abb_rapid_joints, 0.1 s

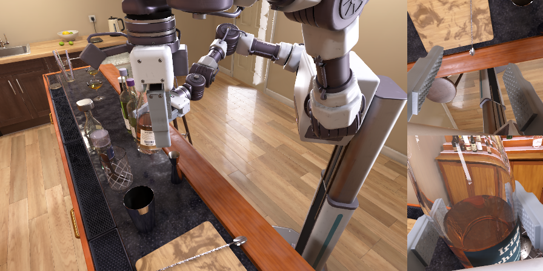R joints 105 6 -114 93 12 -20 -81, 590 266 276, 43 90 -9, 90 -42 13, 77. L joints 162 21 139 60 62 94 -146, 428 501 426, 0 1 -100, 30 -95 -1, 73. Torso joints 871. Camera 288 809 647, 19 -79 -59, -98 -22 -2
T_ROB_R: MoveAbsJ [105.1,5.6,-114.2,92.8,12.5,-20.3,-81.0], vmax, fine, tool0;
T_ROB_R: g_MoveTo 76.5;
T_ROB_L: MoveAbsJ [161.7,21.2,138.7,59.9,62.1,93.8,-146.1], vmax, fine, tool0;
T_ROB_L: g_MoveTo 73.2;
Set_torso [870.9];

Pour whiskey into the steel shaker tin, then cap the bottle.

T_ROB_R: MoveAbsJ [102.3,8.5,-116.1,92.5,13.9,-22.8,-81.3], vmax, fine, tool0;
T_ROB_R: g_MoveTo 68.7;
T_ROB_L: MoveAbsJ [161.7,21.2,138.3,60.0,62.4,93.5,-146.1], vmax, fine, tool0;
